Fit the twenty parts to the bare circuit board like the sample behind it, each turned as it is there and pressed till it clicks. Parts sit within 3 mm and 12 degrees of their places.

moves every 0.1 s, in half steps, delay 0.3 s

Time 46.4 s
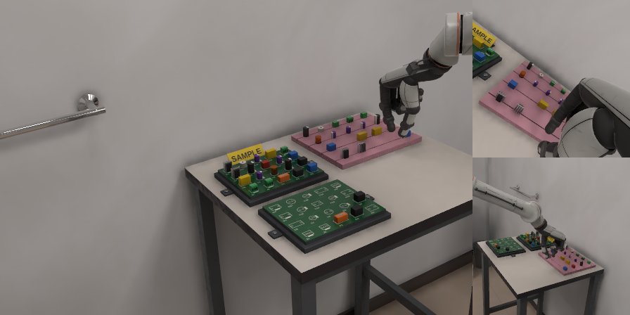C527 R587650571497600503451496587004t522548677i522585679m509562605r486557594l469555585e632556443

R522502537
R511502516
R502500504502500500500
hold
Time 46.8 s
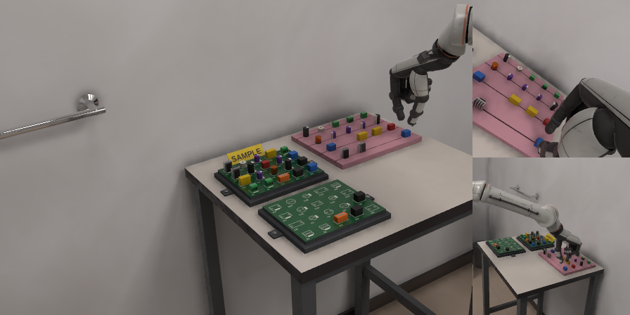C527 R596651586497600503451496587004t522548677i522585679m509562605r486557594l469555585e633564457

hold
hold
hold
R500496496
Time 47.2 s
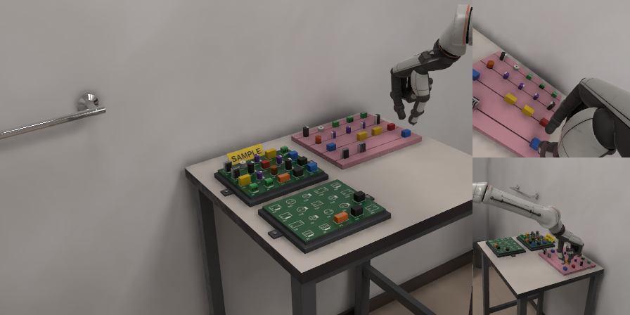C527 R597651588497600504451495587004t522548677i522585679m509562605r486557594l469555585e634565459

hold
hold
hold
R500512498t500499500i500501499
R502526496
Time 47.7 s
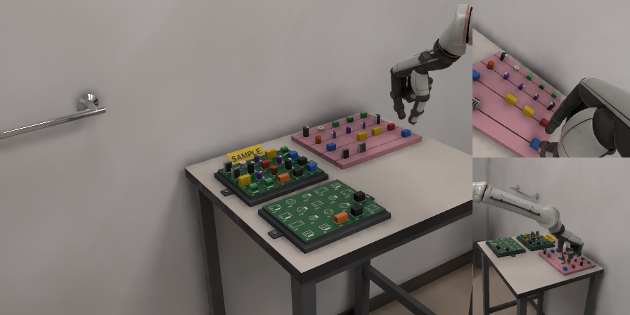C527 R597651587497600504451495587004t522548677i522585679m509562605r486557594l469555585e634565458

R502534496
R502530498t500499500
R500524498i500501501
R500516498
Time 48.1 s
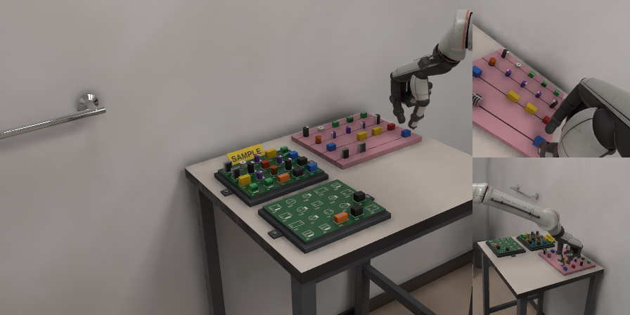C527 R597655587498600504451495587005t522547677i522585677m509562606r486557594l469555585e633565459

R500508498
hold
hold
Rt500503500i500496500
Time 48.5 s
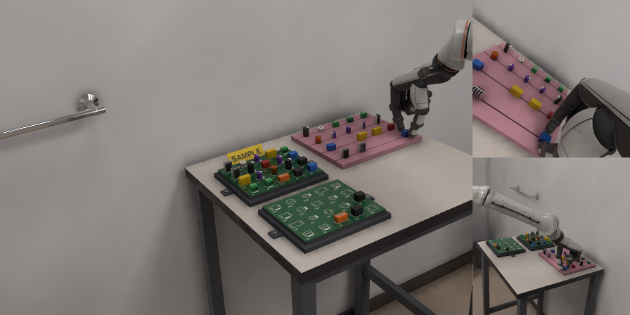C527 R597660587497600504451495587006t521546677i522586678m509562606r486557594l469555585e633566460

Rt500505500i500494500
Ri500494500
Rt500501500i500498499
Rt500505498i501492497m500500499r500501499l501500499
Rt501512496i502486495m500500495r500500496l501501496
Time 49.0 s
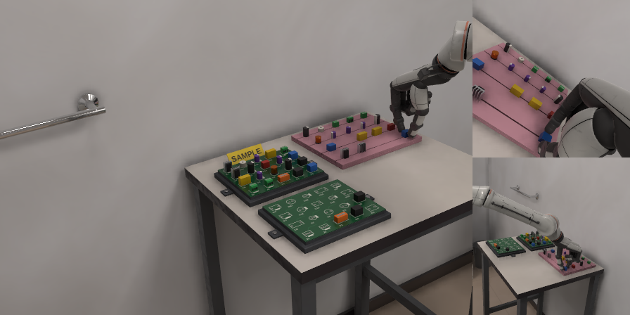C527 R597660587497600504451495587003t521549677i522583679m509562605r486557594l469555585e633566460

Rt502518494i503482494
Ri503483494m500500495r500500496l501501496
Rm500500496r500500496l501501496
Rm500500496r500501496
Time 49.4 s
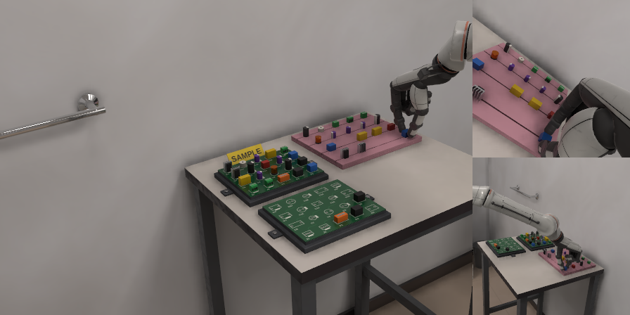C527 R597660587497600504451495587001t521549676i523581678m509562604r486557593l470556584e633566460

Rm500500496r500501496l500501497
R502496498m500500496r500501496l500501497
R502482498m500500496r500501496l500501497
R500466496m500500496r500501496l500501497
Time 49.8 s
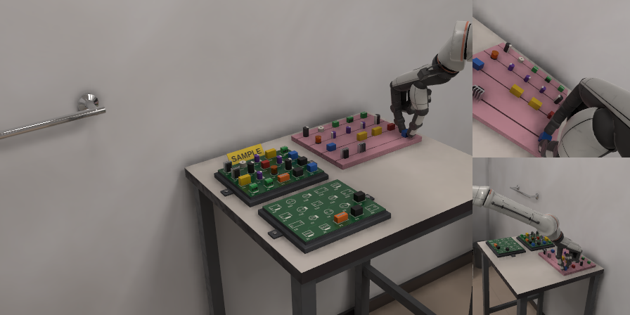C527 R597660587497600504451495587000t522550676i523581678m509562598r486557587l470557578e633566460

R493450484m500500496l500501497
R484444467m500501496r500502498
R471458433
R457480404498500500500
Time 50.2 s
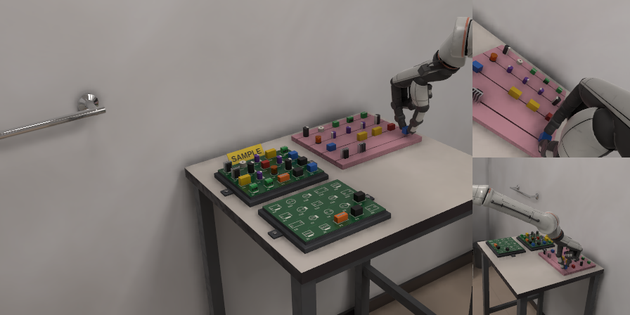C527 R597657587497600504451495587000t522550676i523581678m509563593r486558582l469558575e633565459

R451494388r499502499
R451498386
R451500386
R451500388
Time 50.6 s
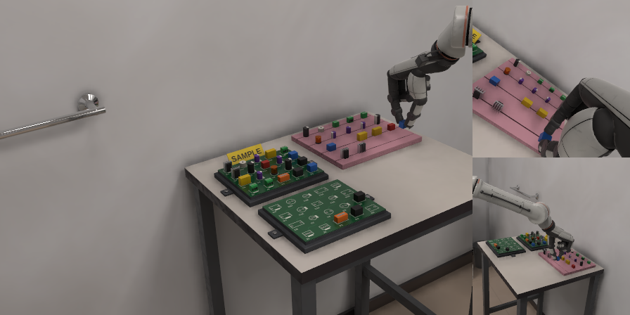C527 R590649574497600504451495587001t522550676i523581678m509564590r486560580l469559573e633558447

R451500388496500500500
R451498388
R451498386496500500500
R451500388
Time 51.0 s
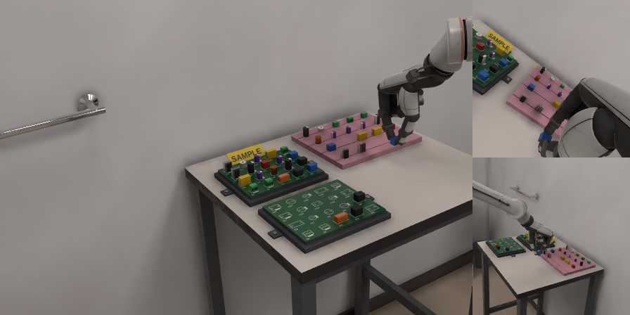C527 R579649550497600505451494587001t522550676i523581678m509564590r486561580l469559573e634550428

R451500386496500500500
R451500388
R455500402
R462506418496500500500
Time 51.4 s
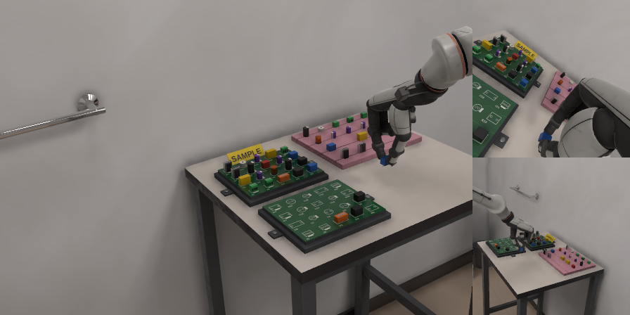C527 R568649526497600504452495587001t522550676i523581678m509564590r485561580l469559573e638548413

R473520441
R484532465
R493532482
R498524494
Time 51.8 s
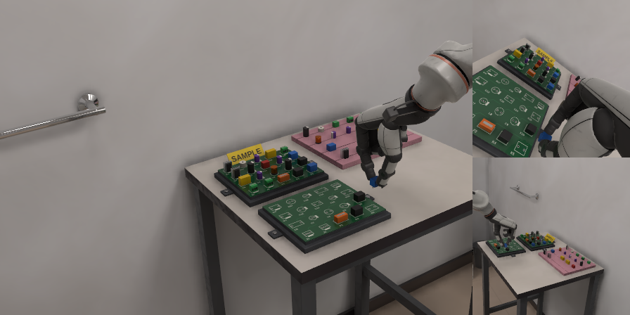C527 R558649504497600504452495588001t522550676i523581678m509564590r485561580l469559573e644547404

R500512498
R500504500
hold
hold
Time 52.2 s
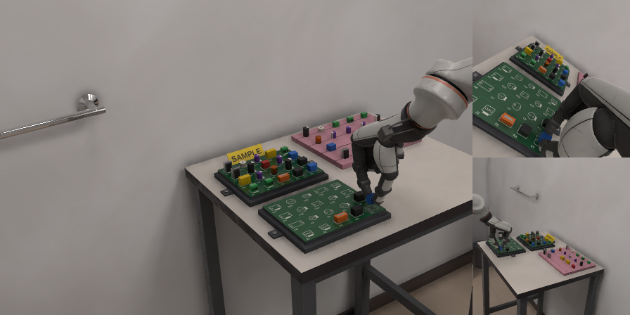C527 R556655500497600503452496588001t522550676i523581678m509564590r485561580l469559573e643547405

hold
R502498500
R504498502
hold
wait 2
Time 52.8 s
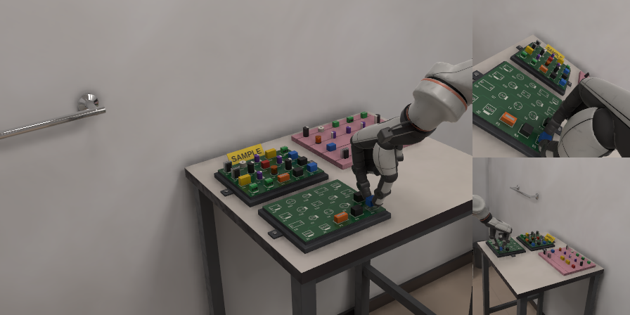C527 R555656500497600502452497588001t522550676i523581678m509564590r485561580l469559573e643547405

R502500502498502500500
R502502502498504498500
hold
R500502498
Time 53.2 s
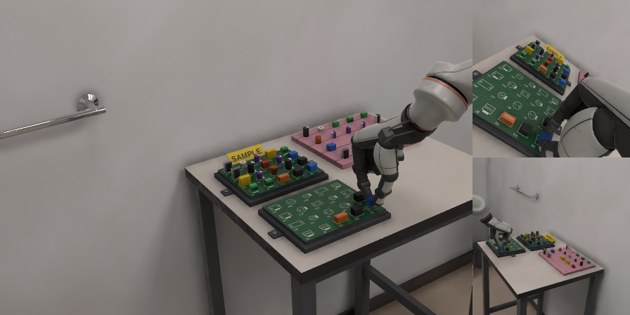C527 R556656500497600502452497588001t522550676i523581678m509564590r485561580l469559573e643547405

R502504500
R502506500
R502504500
R502504500
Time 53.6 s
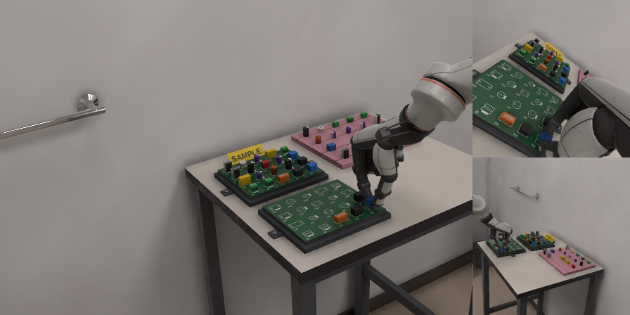C527 R556657500498600501454498589001t522550676i523581678m509564590r485561580l469559573e642547406

hold
hold
hold
Rt504529489i505473488m500500501r500500501l501500501
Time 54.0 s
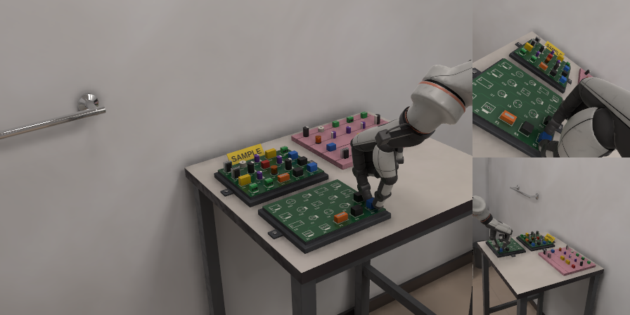C527 R556658500498600501453498588001t522550676i523581678m509564590r485561580l469559573e642547406

Rt506543480i508459479
R502504498t507546478i508456476r500500499l501500500
R500508498i506455475m500500499r500500499l500500499
R502510498
R504516498i509456476
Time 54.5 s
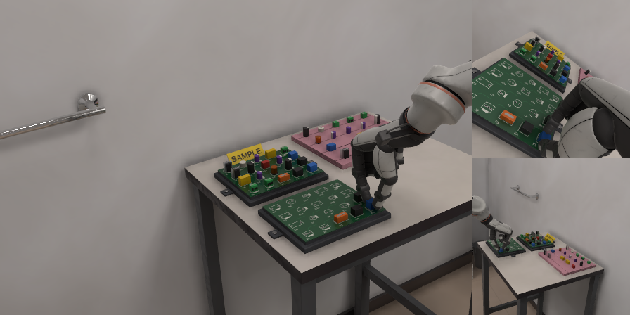C527 R556658500498600501454498589000t522551676i526580678m509564590r486561581l469559573e642547406

R504520496
R506524496
R506528496t506544478i509455475r500501499
R506532496
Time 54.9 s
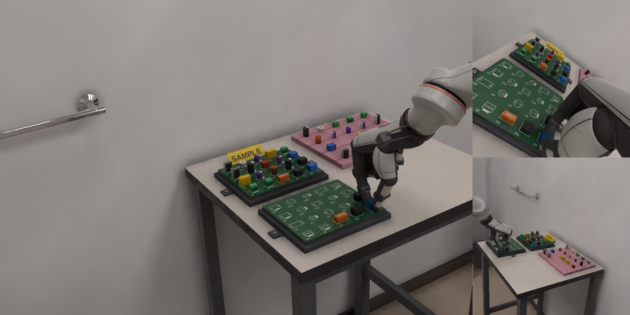C527 R556658500497600502453497588000t521552676i523580678m509564590r486561580l469559572e642547406

R506532496
R506530496
R506522498
R504512500
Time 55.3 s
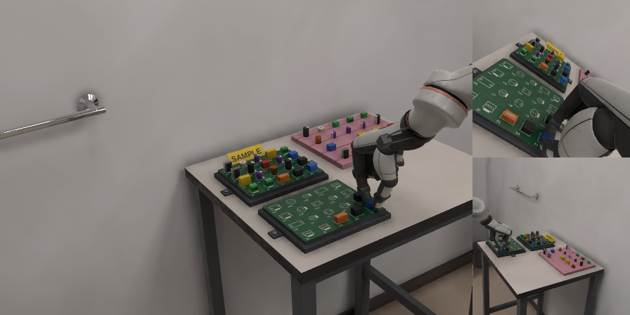C527 R556659500497600503453496588000t521552675i523581678m509564589r486561579l469559572e642547406

R502502502
R502494502
R502492502
hold
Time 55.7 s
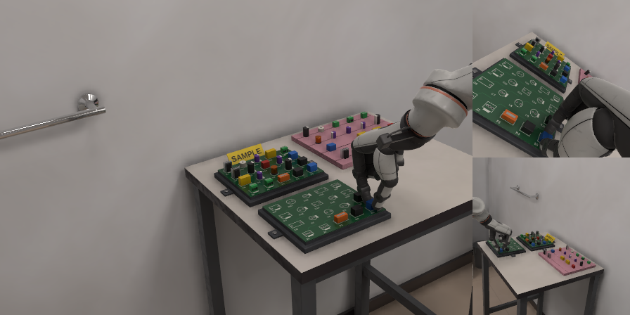C527 R556658500497600502454497588000t521552675i523581678m509564589r486561579l469559572e642547406

hold
R502494502t504534486i506465484
R502496502t501512496i502487496
Rt500499500i500501500
Ri500501500
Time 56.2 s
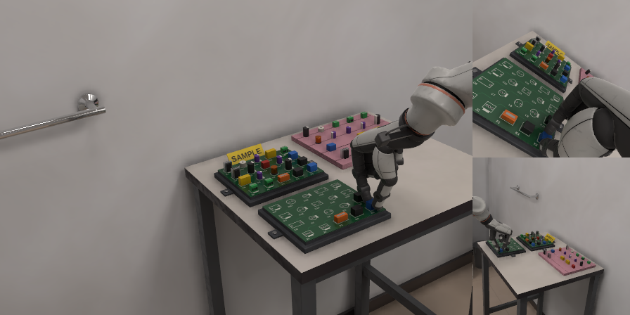C527 R556658500498600501453498588000t521552675i523581678m509564589r486561579l469559572e642547406

Rt500499500i500502500
R502498500t500499499i500502499
R502496500
R500480502
R500464508t500499501i499500500m500498516r500496514l502496512
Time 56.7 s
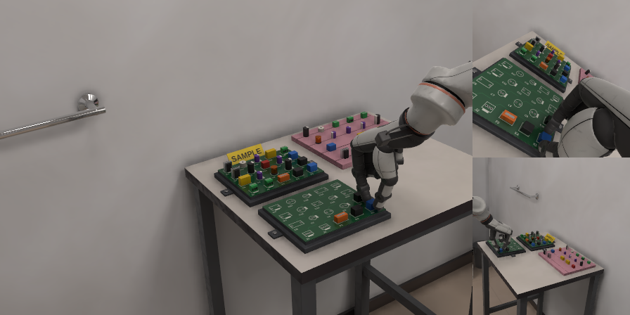C527 R556658500498600501453498588003t521549676i523583678m509564589r486561579l469559572e642547406

R496462534t501510498i501489497m500498513r500496512l502497510
R491474565t500498502i499501501m499499513r500497512l501498510
R487488597500498500500t500504499i500497499m499501503r500500503l500500503
R485496613502498502500t499495502i498507502m500500503r500500502l500500502
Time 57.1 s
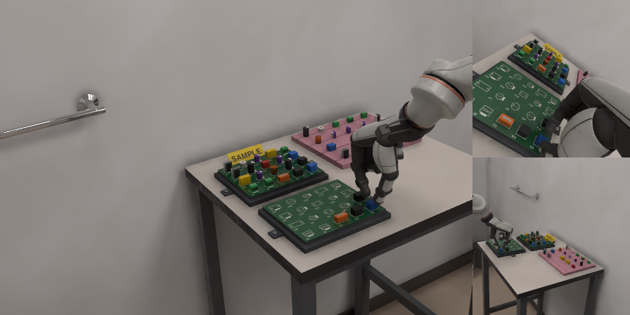C527 R556654501498600502454498589004t521548675i523584677m509562592r486560582l469558575e643547405

R486498621
R486498621504500502500i499504501m500500501
R486498619
R486498621506498502500
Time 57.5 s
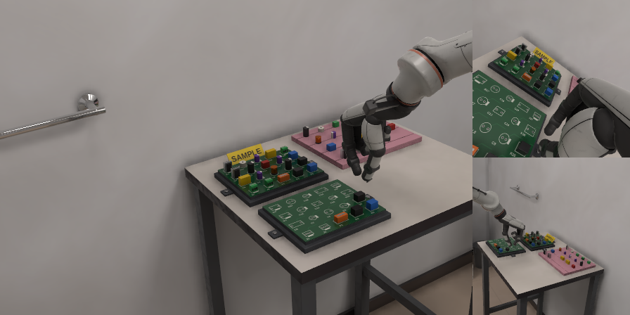C527 R553651520498600501452498588000t522551675i523581677m509562605r486557593l470556584e634548416

R486498621
R486498619
R487498605
R490500589
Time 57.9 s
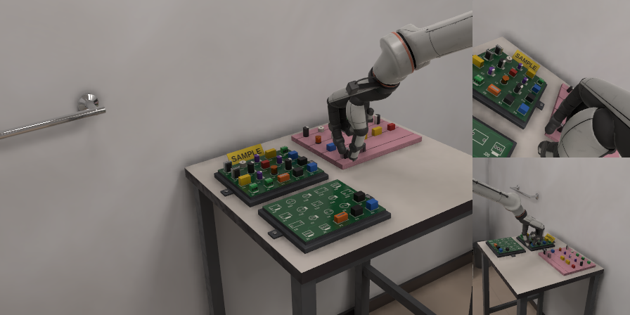C527 R550651546498600502451497587004t521548677i522584678m509562606r486557594l470556585e624554435

R493500562506500502500
R496502542
R497500520
R500500506
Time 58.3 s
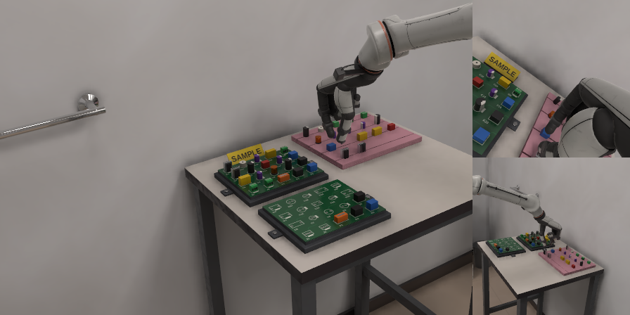C527 R547651569498600502451497587004t521548677i522584678m509562606r486557594l470556585e617564452

hold
hold
hold
hold
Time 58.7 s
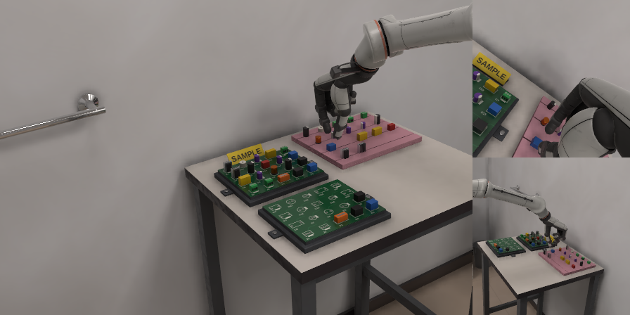C527 R547652575497600504451495587004t521548677i522584678m509562606r486557594l470556585e616567456

R500498498
R500498496
hold
hold
hold
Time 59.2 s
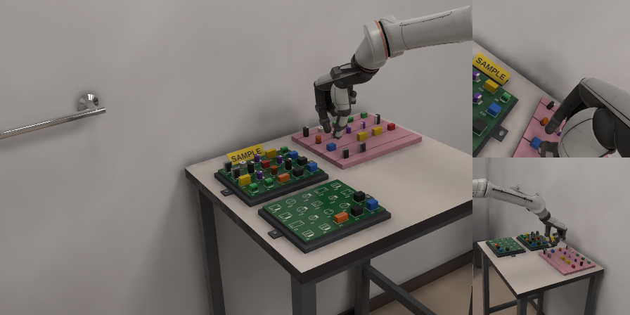C527 R547652575497600504451495587004t521548677i522584678m509562606r486557594l470556585e616567455

R502510500t501499500i500502500
R500522500
R500532498t500499500
R502532498
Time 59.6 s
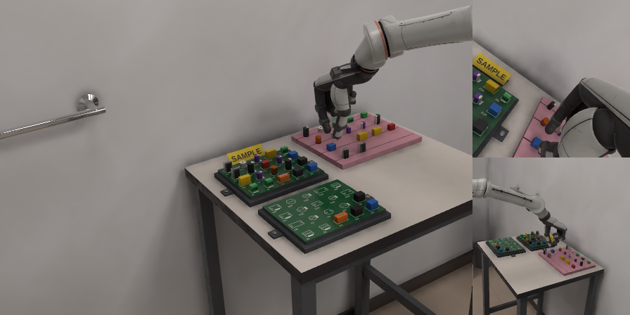C527 R547652575497600504451495587004t521548677i522584678m509562606r486557594l470556585e616567455

R502526498
R502516500
hold
R502500498
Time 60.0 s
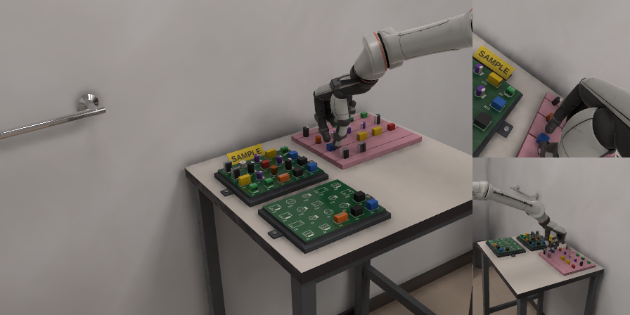C527 R546659575497600504451495587005t521547677i522586678m509562606r486557594l470556585e615568456

Rt500503500i500499501
Rt500506500i500497501
Ri500496500
Rt500505500i501493500
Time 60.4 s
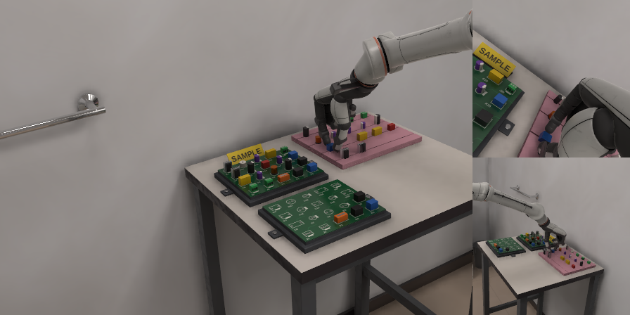C527 R547660575497600504451495587006t521547677i522586678m509562606r486557594l470556585e615568457

Rt500504498i501494498m500500499
Rt501510496i502488496m500500496r500500497l500500497
Rt502517494i503482493m500499495r500500496l501500496
Rt502518494m500500495r500500496l501501496
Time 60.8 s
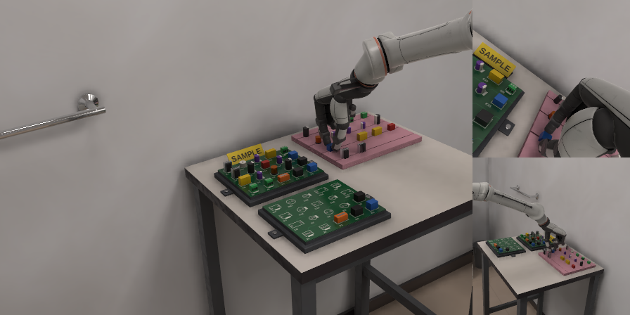C527 R546660575497600504451495587001t521551677i522584679m509562606r486557594l470556585e615568457

Rm500500495r500500496l501501496
Rm500500496r500500496
Ri502482494m500500496r500501496l501501497
Rm500500496r500501496l500501497
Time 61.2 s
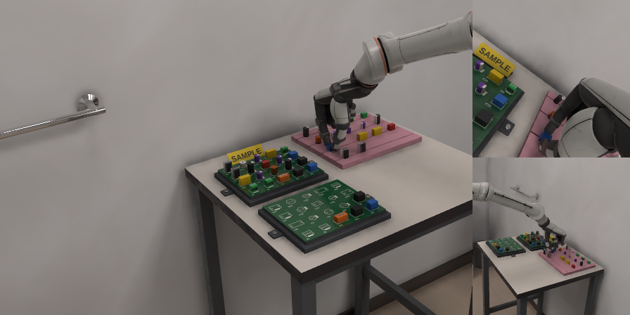C527 R546660575497600504451495587000t522552676i523582678m509562600r486557589l470556580e615568457

hold
R502494500m500500496r499501496l500501497
R502482500m500500496r499501496l500501497
R502466496
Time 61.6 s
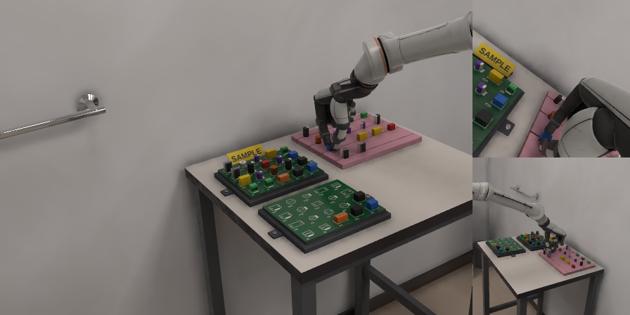C527 R546660575497600504451495587000t522552676i522582678m509562595r486558585l470558576e615568457

R501452482m500501497r500502498l500501498
R502446460
R502460426
R503480392498500500500
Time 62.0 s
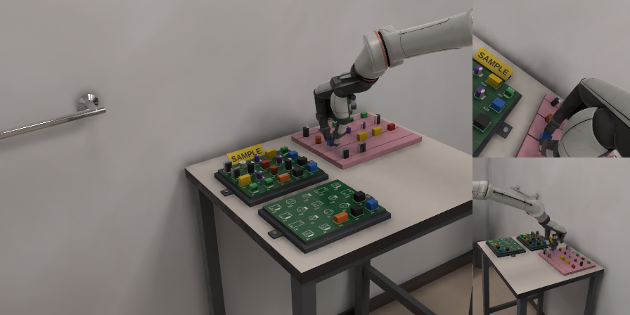C527 R546655574497600504451495587000t521552676i522582678m509562591r486559581l469559573e615567456

R504496376
R504498376498502500500
R502500376
R502500376496500500500
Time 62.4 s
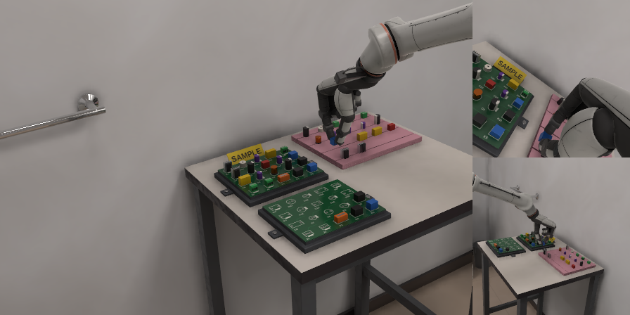C527 R546649556496600505451494587000t521552676i522582678m509563590r486560580l469560572e619559444

R505502388496500500500
R503506406
R503520434496500500500
R502532460
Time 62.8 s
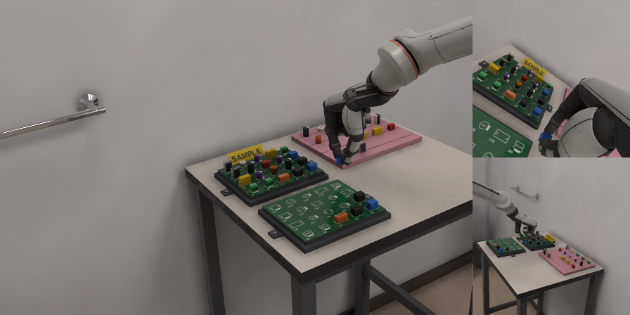C527 R546649530495600505452494588000t521552676i522582678m509563590r486560580l469560572e627550425

R501534480
R500524494
R502512500
hold
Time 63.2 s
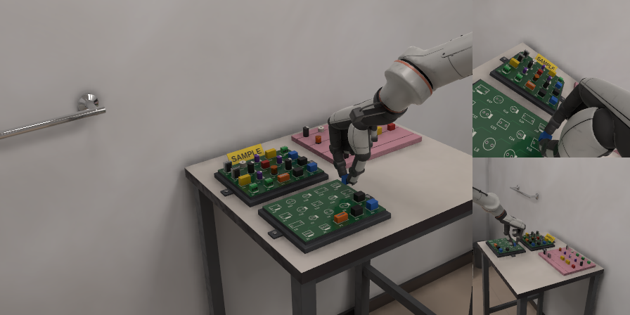C527 R546654517495600504452494588000t521552676i522582678m509563590r486560580l469560572e632548417

hold
hold
hold
hold
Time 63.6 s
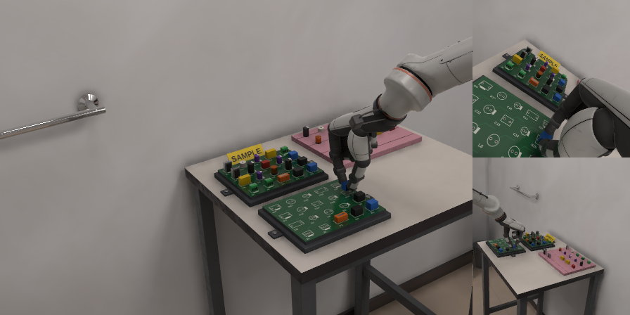C527 R546656517495600503452495588000t521552676i522582678m509563590r486560580l469560572e631549418

R502500500
hold
hold
R502498500
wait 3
R502500500
R502500500500498500500
R502502500
R502502498
